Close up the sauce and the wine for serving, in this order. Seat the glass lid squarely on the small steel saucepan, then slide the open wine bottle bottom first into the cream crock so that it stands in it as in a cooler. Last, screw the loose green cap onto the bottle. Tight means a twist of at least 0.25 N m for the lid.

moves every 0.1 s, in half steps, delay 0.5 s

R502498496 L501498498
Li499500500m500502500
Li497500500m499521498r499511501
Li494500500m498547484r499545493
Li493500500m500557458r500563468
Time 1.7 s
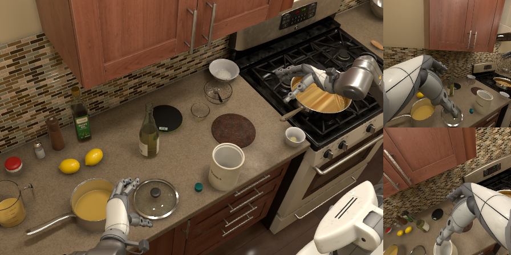C550 R597738497421561496498505600104t509490633i525612635m507613635r489613631e706760467 L489755393550564559544540419104t509510633i525388635m507387635r489387631e479806298

Lm501540455r501552444
Lm502516469r502523451
Lm501504488
Lm500501493r500499492
Lt500498501i499501500m500500495
L501510507498498499500t501494501i500504501
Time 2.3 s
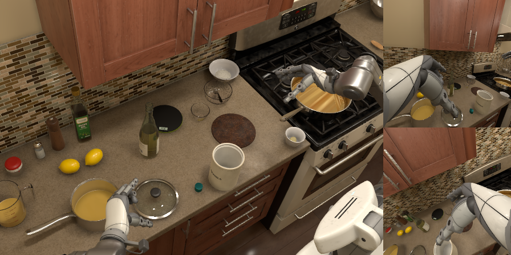C550 R597738497421561496498505600104t509490633i525612635m507613635r489613631e706760467 L489755393550564559544540419075t509510633i517388635m506450596r488453598e479806298

L501530523496496498500t502491501i500506501
L501552541494492495500t502490500i500507499
L499568558490490493500i500504499
L499578567488488492500i500503498
L500582570488486492500t501498499e517530533
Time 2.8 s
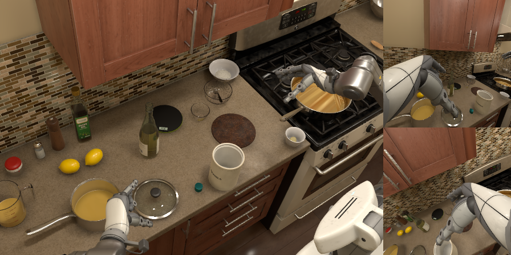C550 R597738497421561496498505600104t509490633i525612635m507613635r489613631e706760467 L489756394550564558544539419069t509508633i516393636m507453581r489456572e479807298

L499584572488486492500t501497500i500503500e518534539
L499584572488486492500t500498500i500501500e517530541
L499584572488486492500t500490500i500511500m500500498r500500498e519528541
R501498498 L498582569488486492500t500499500i500501500m500500499r501500500e520526544
L498584569488486492500t500495500i500504500e520526549
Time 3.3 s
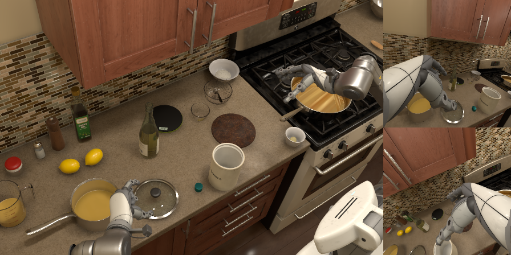C550 R597738498421561496498505600104t509490633i525612635m507613635r489613631e706760467 L489775410549566557554529421053t511497634i517402635m507453581r489456571e483813303

L497584571488486492500t500502500i500496500m500500501r500500501e521526551
L499584572488486492500e523524555
L499584572487484491500e525520556
L501586568488486492500e529520553
L505588564491488495500e532524548
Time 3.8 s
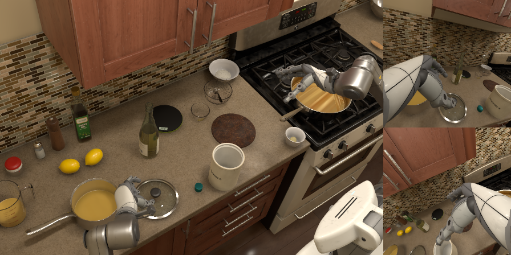C550 R597738498421561496498505600104t509490633i525612635m507613635r489613631e706760467 L488798429548568555565515425045t512491634i517407636m507453579r490456571e488821314

L512592551495492497500e537528537
L520594540496496498500e540528523
L520578526e536524514
L516558517
L509534509
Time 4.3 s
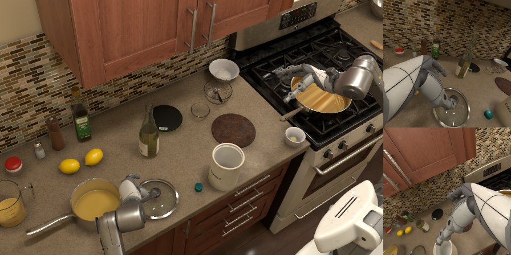C550 R597739498421561496498505600104t509490633i525612635m507613635r489613631e706760467 L488821449548570553573502432047t512492634i517405636m507453580r489456571e495827327

L504514502
hold
R500498496 L499496497500498500500
hold
hold
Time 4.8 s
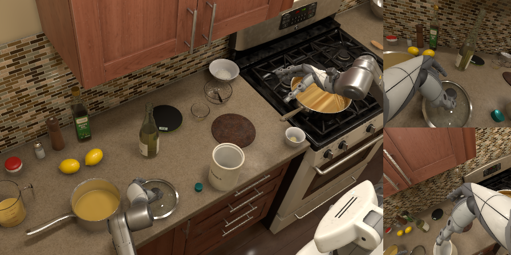C550 R597738498421561496498505600104t509490633i525612635m507613635r489613631e706760467 L493840456547571552574500433047t512492634i517405636m507453580r489456571e503833331

hold
hold
L500498496
hold
L500496496
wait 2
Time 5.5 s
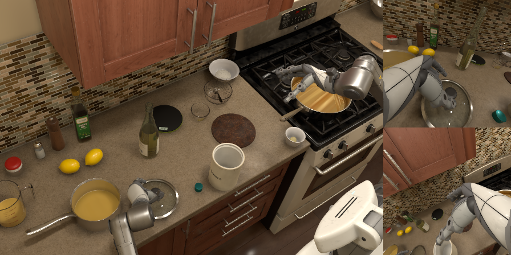C550 R597739498421561496498505600104t509490633i525612635m507613635r489613631e706760467 L493840456547571553575500434047t512492634i517405636m507453580r489456571e503833331

L499502497t500502500
L503512499t501498500i500503500
L508524502i500504500
L510530503t501497500i500504500
L510532503t501497500i500504500
L508530502t501497500e518510505
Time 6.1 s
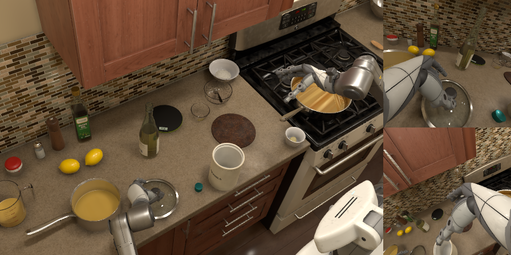C550 R597738498421561496498505600104t509490633i525612635m507613635r489613631e706760467 L493840456547571553575500434047t511493634i517405636m507453580r489456571e503833330

L506524501t500501500i499500500
L504514500t500494500i500507500m500500499r500500499
Lt500501500i500501500m500499500r500501500
Lt500501500i500501500m500500501
Lt500501500i500497500m500500501
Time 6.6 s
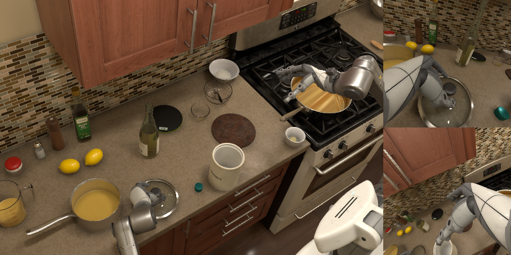C550 R597738498421561496498505600104t509490633i525612635m507613635r489613631e706760467 L495848457547571553575500434040t512489634i517411636m507453580r489456571e506835330

Lt500501500i500502500
Lt501497500i500505500r500499500
Lt501496500
Li500505500
Li500506500
Lt500498500i500506500
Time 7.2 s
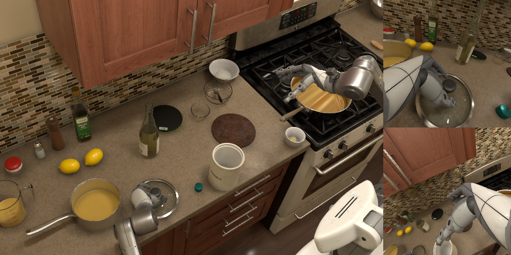C550 R597739498421561496498505600104t509490633i525612635m507613635r489613631e706760467 L496850458547571553575500434039t512488634i516413636m507453581r489457571e507836330

Lt501497500i500506500
Lt501496500i500503500
Lt501496500i500501499
Lt501496500
Lt501496500
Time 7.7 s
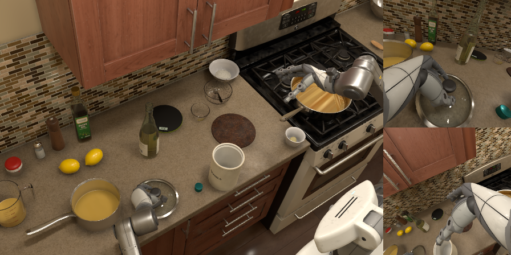C550 R597739498421561496498505600104t509490633i525612635m507613635r489613631e706760467 L496850458547571553575500434031t513484634i516421636m507453581r489456571e507835330

Lt501496500i500499500
Lt501496500
Lt500493499i500506499m500500499
Lt501479495i502521495m500500497r500500497
Lt503472491i504528491m500500496
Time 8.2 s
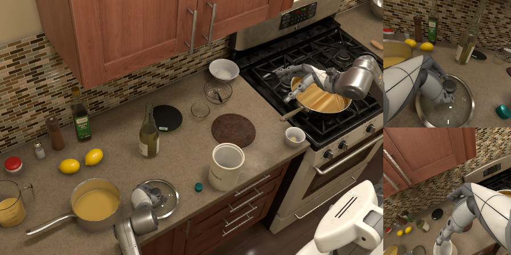C550 R597739498421561496498505600104t509490633i525612635m507613635r489613631e706760467 L496850458547571553575500434024t514479634i517423635m507453581r489456571e507835330

L499494497t502472491i504527491r500500497
L496474500502498501500t503470490i504529490m500500497r500500497
L489448503502494501500t503469490i504532489m500500497r500500497
L486422506500488500500t503465487i505535486m500500497r500500497e486486527
L481404506500486500500t504462485i507538484m500500497r500499497e483482536
L471398503500484500500t504462485i505537484m500500497r500499497e474476536
L459406497500484500500t504462485m500500497r500499497e468472531
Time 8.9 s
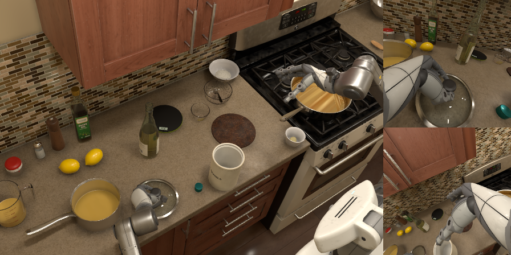C550 R597739498421561496498505600104t509490633i525612635m507613635r489613631e706760467 L495850458547571553575500434019t515474634i517425635m507453577r489456568e507835331

L437426483500484500500t504463485m500500497r500499497e466472514
L416452470501484498500t504464486m500499497e466474496
L406478460500486500500t504464486r500499499e470480480
L404494455500488500500t503464486e474484473
L405502453500488500500t503464486e477486470
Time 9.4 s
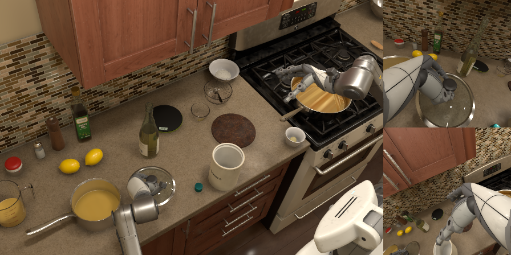C550 R597739498421561496498505600104t509490633i525612635m507613635r489613631e706760467 L489828460540571558582500443015t515472633i517428635m507453571r489455563e501830338

L404504455502488501500t503464486e479486471
L409508458502490501500t503464486e481486476
L416512461500492500500t503464486e482486482
L435512473500494500500t503464486e487490491
L457512482t503464486
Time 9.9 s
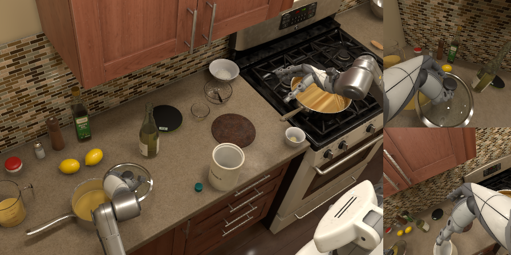C550 R597738498421561496498505600104t509490633i525612635m507613635r489613631e706760467 L466820452532571563589500455015t515471633i517428634m507452568r489454560e493825332

L478506491t503464486
Lt503465486
Lt503465486
Lt503464486
Lt503464486
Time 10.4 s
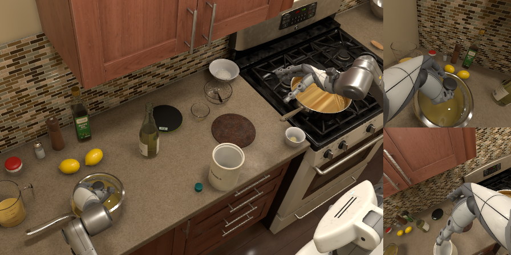C550 R597738498421561496498505600104t509490633i525612635m507613635r489613631e706760467 L444823443528570565592499461015t515471633i517428634m507452568r489454560e489822327

Lt503465486
Lt503465486
L504496497t503465486
Lt503464486
Lt503464486
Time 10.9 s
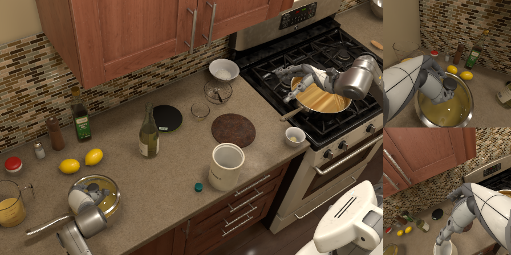C550 R597738498421561496498505600104t509490633i525612635m507613635r489613631e706760467 L442824442528570565592500461015t515471633i517428634m507452568r489454560e489822327

Lt503465486
Lt503465486
L501500498t503465486
L501504498t503465486
L502506496t502465486
L500506496t502465486
L500506496t502465486
L502506496t502465486
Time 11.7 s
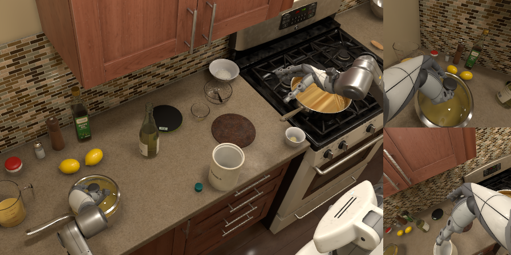C550 R597738498421561496498505600104t509490633i525612635m507613635r489613631e706760467 L443824443528570565592500461015t515471633i517428634m507452568r489454560e489822327

L502506496t502465486
L501506498t502465486
L501506498t502465486
L500506496t502465486
L500506496t502465486
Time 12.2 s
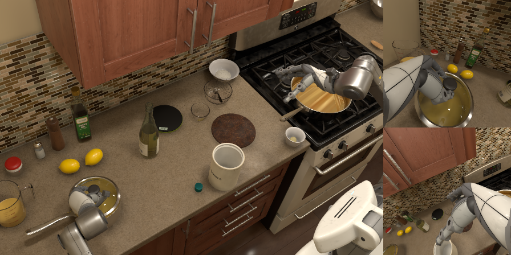C550 R597738498421561496498505600104t509490633i525612635m507613635r489613631e706760467 L443827442528570565592500461015t515471633i517428634m507452568r489454560e490823326

L502506496t502465486
L502508496t502465486
L501508498t502465486
L501508498t502465486
L501496498t502465486
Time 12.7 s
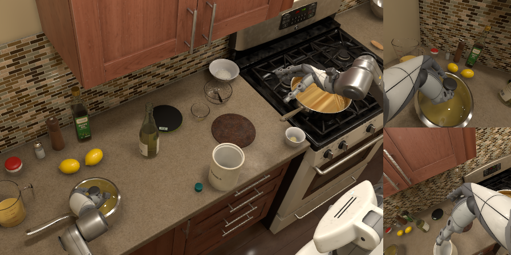C550 R597738498421561496498505600104t509490633i525612635m507613635r489613631e706760467 L443829442528570565592500461015t515471633i517428634m507452568r489454560e491823326

Lt502465486
Lt502465486
Lt502465486
Lt502465486
Lt501465486
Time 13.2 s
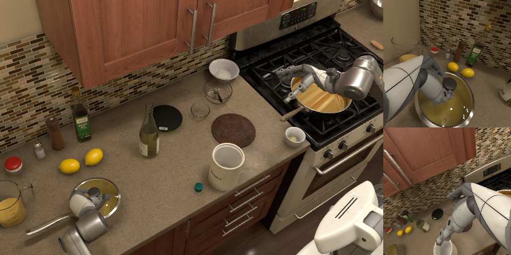C550 R597738497421561496498505600104t509490633i525612635m507613635r489613631e706760467 L443830442528570566592499461015t515471633i517428634m507452568r489454560e491824326

Lt501465486
Rr500491501 Lt501465486
Rr499460495 Lt501465486
Ri501500500r500434467 Lt501465486
Rr500446446 Lt501465486
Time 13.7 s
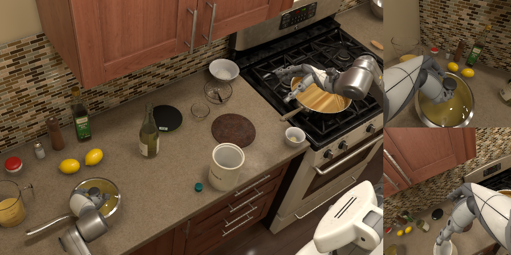C550 R597738498421561496498505600104t509490633i525612635m507613635r489613631e706760467 L443830442528570566592499461015t515471633i517428634m507452568r489454560e491824326

Rr502475453 Lt501465486
Rr501497474 Lt501465486
Lt501465486
Rr500501496 Lt501465486
R491506500t501505501i500496501m500497500r500500498 L501500498t500482495i503519494
R472518506501498498500t501509501i500493501m500493500 Lt500501500i500501500
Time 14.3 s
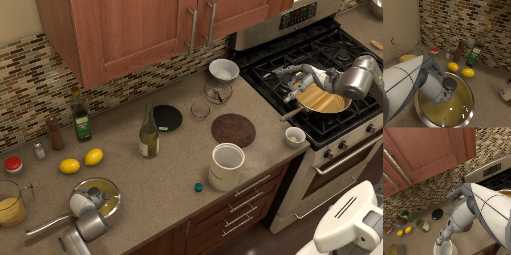C550 R597738498421561496498505600104t509490633i526612635m507613635r488543588e706760467 L443830442528570566592499461015t515471633i517428634m507452568r489454560e491824326

R448532514501496498500t502511500i500490500m500490500 Li500499500
R425544518501494498500t502510500i500490499m500489500
R413552520504494497500t502509500i500491499m500490500 Lt500500499i501500500
R409556523504494497500t501505500i500491500m500490500
R409556523503494499500t501505500m500495500e419542526 Lt499504500i500496500m500500501
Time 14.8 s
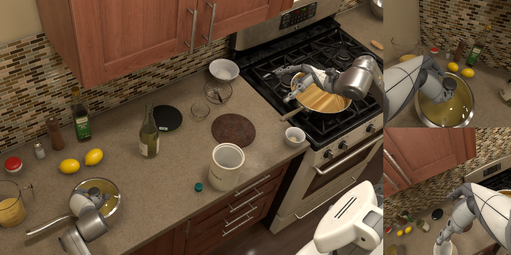C550 R596740498421562496498505600101t509493634i526609636m507611635r489544572e704760468 L443830442528570566592499461015t515471633i517428635m507452568r489454560e491824326

R412556522503496499500t501504500i500495500m500495500e415544521 L502496496t498510501i499490500m500501506r500502505
R412558522504496497500t501504500m500496500 Lt497514501i499485500r500501506
R409558523504494497500t500504500i500498500m500497500 Lt498512500i500487500m500500507r500501506
R409558523502494496500t501513499i499493500m500493499r500500497 Lt498509500i500490500m500500506r500501506
R409556523503494499500t500501500i500499500m500499500r501500500 Li500495500m500500505
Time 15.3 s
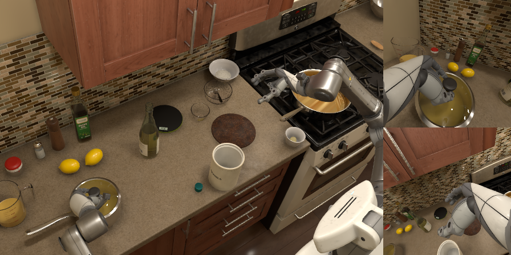C550 R574753504423564492492504600070t511507634i526593635m506594635r489543571e686769476 L443830442528570565592500461019t515474633i517425635m507452568r489454560e491824326

R411556524503496499500i500502500r500500501 L500488496i500499500r500501503
R411558524504496497500 L497472487
R411556524504496497500 L498456474m500500501
R411556524503494499500t500499500e412524491 L499444459
R409556523503494499500e410520487 L501442442e486488466
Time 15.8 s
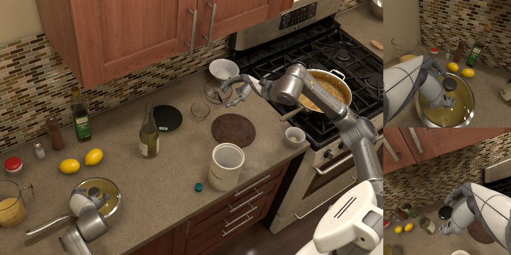C550 R550769511426566488486502599053t513518634i525586635m506587635r489543570e666777479 L443830442528570565592500461044t512490634i516407635m507453578r489456569e491824325

R408556520504496497500e406512485 L504448428e493492453
R410550512503498499500 L506456424e494492447
R409542498 L508458428e495488448
R421532491 L509466439e496490460
R443522488502502501500 L507474456
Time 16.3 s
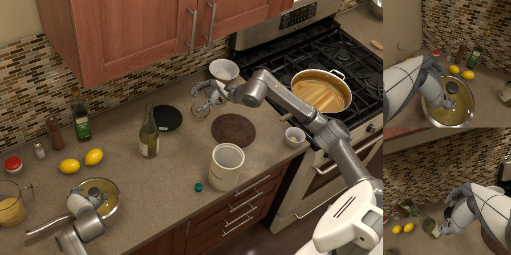C550 R525785517429568485480501598060t512513634i525590635m506589635r489543572e644782478 L442820436527570566592500462046t512492634i516406635m507453580r489457571e487821319

R468512492 L507484474
R490502497 L505490491
hold
hold
hold
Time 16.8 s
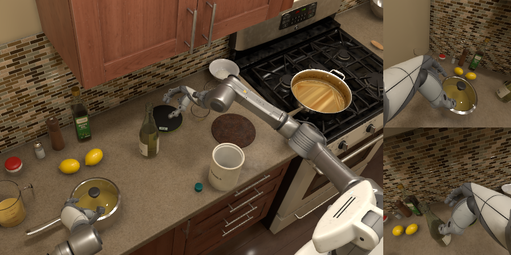C550 R501797518430570484478500598061t512513634i525590635m506589635r489543572e623782473 L443810418527570566592500462046t512492634i516407635m507453580r489457571e487819306

hold
hold
R505496498
R508494497
L505496498
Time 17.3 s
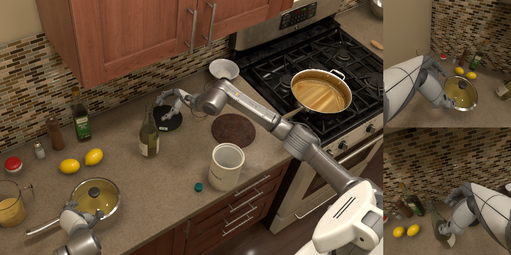C550 R498798518430569485479500598061t512513634i525590635m506589635r489543572e621782473 L443809416528570565592500461046t512492634i516407635m507453580r489457571e486818305

hold
R503498499
R501498498t500501500i500499500m500499500
R493500496t501505500i500495500m500495500
R480502494
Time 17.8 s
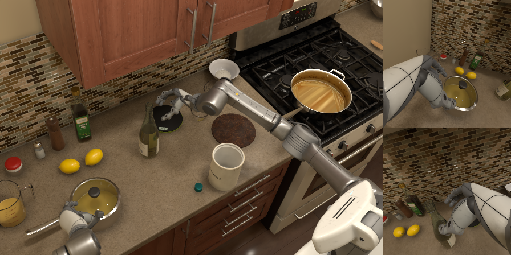C550 R499798518430569485479500598061t512513634i525590635m506589635r489543572e622782473 L443809416528570565592500461046t512492634i516407635m507453580r489457571e486818305

R470504493t501505500i500495500m500495500 L503498499
R468506492500498500500t500506500r500500499
R471506492t500499500i500499500m500499500r500500499
R478502495t500501500i500499500m500499500r501500500
R488500496t500499500r500500501
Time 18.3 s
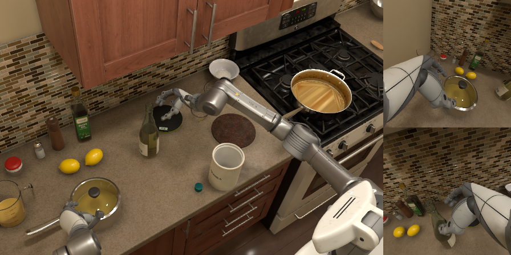C550 R497798517430569485479500598055t513515634i525587635m506586635r489543572e619781472 L443809416528570565592500461046t512492634i516407635m507453580r489457571e486818305

R499498497
hold
Rm500501500
Rt500501500i500499500m500499500
Rt501504500i500496500m500495500
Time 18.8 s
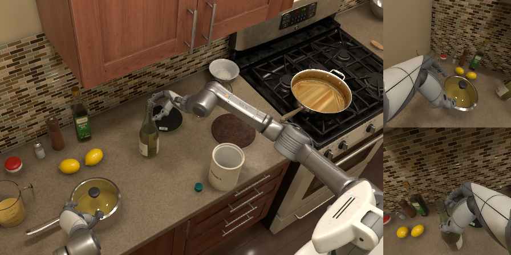C550 R489800516430569484477500597048t513519634i525583635m506582635r490543571e612779470 L443809416528570565592500461046t512492634i516407635m507453580r489457571e486818305

Rt501505500i500495500
Ri500495500m500495500
Rt501504500i500495500m500495500
Ri500495500m500495500
Rt501504500i500495500m500495500
Rt501504500i500495500m500495500
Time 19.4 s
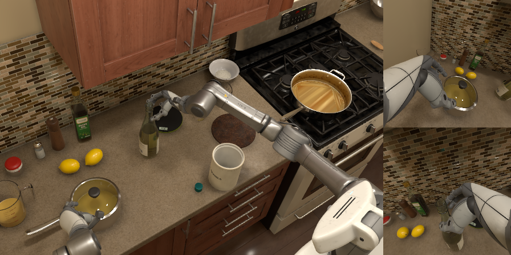C550 R488800516430569484478500597042t514521634i525580635m506579635r489543572e612779470 L443809416528570565592500461046t512492634i516407635m507453580r489457571e486818305

Ri500495500m501495500
Rt501504500i500499500m501495500
Rm500501500
R504498497t500504499i500496499m500497499
Rt501518495i499488497m499489496r500500497
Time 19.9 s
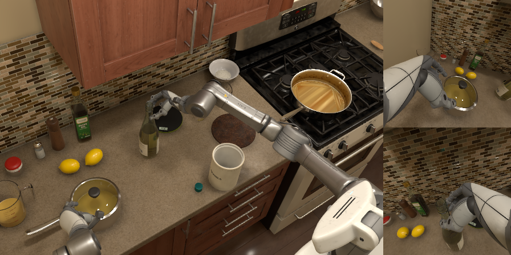C550 R488800516430569484478500597029t515527634i525572635m506571635r489543572e612779470 L443809416528570565592500461046t512492634i516407635m507453580r489457571e486818305

Rt503531488i497481494m499481492
Rt504537483i497479492m499480490r500500497
Rt504537484r500500497
Rt504538483i497479492m498480490r500500497
R504496497500500500500t504536485i496480493r500500497
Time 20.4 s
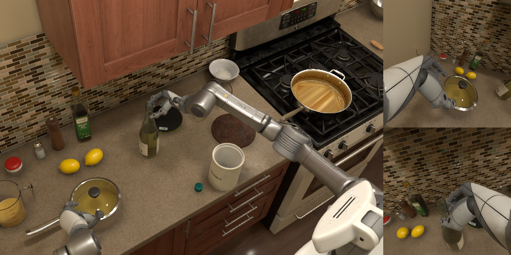C550 R489800516430569484478500597023t515530634i526570636m507569636r489543572e612779470 L443809416528570565592500461046t512492634i516407635m507453580r489457571e486818305

Rt503528490i497484495m498484493r500501497
Rt503532488i497482494m500482492r500501497
R505494498t504536484i496480492m500481490r500501497
R505486498t503531488i496482494m499483492r500501497
R509474496t503528489i497484494m498484493
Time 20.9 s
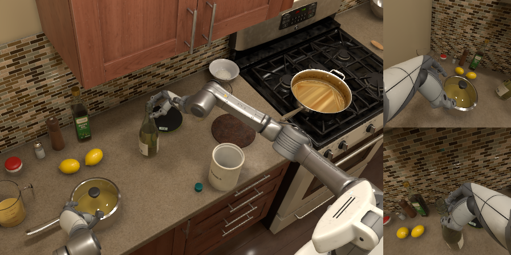C550 R488800516430569484478500597020t516532634i527568635m507567635r489544566e612779470 L443809416528570565592500461046t512492634i516407635m507453580r489457571e486818305

R515460492t503532487i498482493m499482492r500501498
R526444489t504536484i498480492m500481490r500501499
R539430486t504538483i497479492m500481490e520488513
R549424485t504538483
R555422481499498502500t504538483
